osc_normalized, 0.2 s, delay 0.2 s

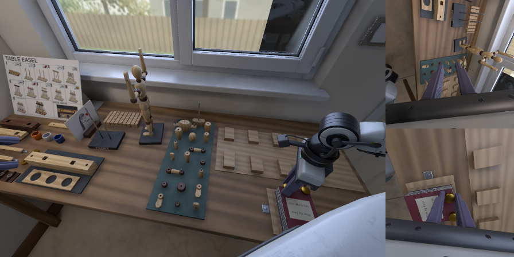R 247 -405 68, 0 0 -100, 63 -78 0, 24. L 416 194 350, 45 -46 -77, 80 -18 57, 30. Base. Camera 146 -32 568, 66 -27 -70, -38 -92 0

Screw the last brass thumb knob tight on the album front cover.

[0.000, 0.000, 0.000, 0.001, -0.001, -0.707, 0.78, 0.000, 0.000, 0.000, 0.000, 0.000, 0.000, 0.54, 0.000, 0.000, 0.000]
